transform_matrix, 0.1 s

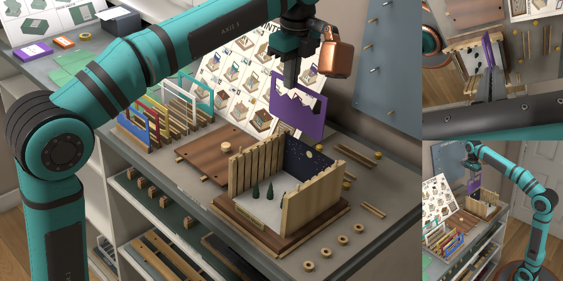R 627 113 296, 0 1 -100, 96 29 0, 2. Base. Camera 61 -754 875, 33 74 -58, 91 -40 -1
matrix: -0.286 0.958 -0.005 0.627 0.958 0.286 0.006 0.113 0.007 -0.003 -1.000 0.296; gripper: 0.002
base: 0.000 0.000 0.000

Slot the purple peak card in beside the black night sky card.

matrix: -0.285 0.958 -0.003 0.636 0.958 0.285 -0.003 0.080 -0.002 -0.003 -1.000 0.281; gripper: 0.000
